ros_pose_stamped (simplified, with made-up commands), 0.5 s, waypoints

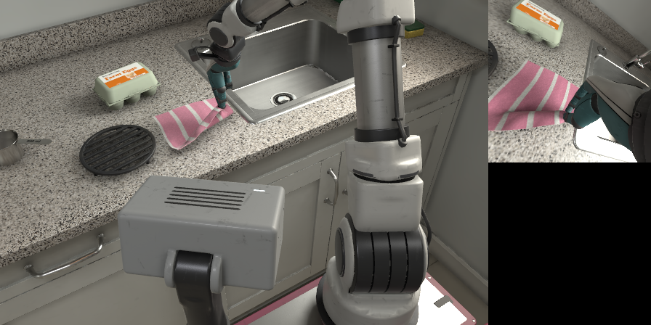R 849 -120 969, -24 5 -97, 95 -18 -25, 0, tips 16 40 123, 17 54 123, 7 45 63, -10 43 56. Camera -6 271 1625, 65 -34 -68, -49 -87 -4
pose: {position: {x: 0.8485, y: -0.1201, z: 0.9693}, orientation: {x: -0.764, y: -0.633, z: 0.078, w: 0.099}}
gripper: {position: 0.0000}
thumb: {thumb_x: 0.0157, thumb_y: 0.0403, thumb_z: 0.1226}
index: {index_x: 0.0166, index_y: 0.0539, index_z: 0.1234}
middle: {middle_x: 0.0067, middle_y: 0.0450, middle_z: 0.0625}
ring: {ring_x: -0.0101, ring_y: 0.0430, ring_z: 0.0558}

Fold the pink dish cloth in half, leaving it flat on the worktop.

pose: {position: {x: 0.8744, y: -0.1329, z: 0.9745}, orientation: {x: -0.745, y: -0.648, z: 0.106, w: 0.119}}
thumb: {thumb_x: 0.0167, thumb_y: 0.0485, thumb_z: 0.1196}
index: {index_x: 0.0178, index_y: 0.0467, index_z: 0.1210}
middle: {middle_x: 0.0066, middle_y: 0.0443, middle_z: 0.0632}
ring: {ring_x: -0.0101, ring_y: 0.0428, ring_z: 0.0560}
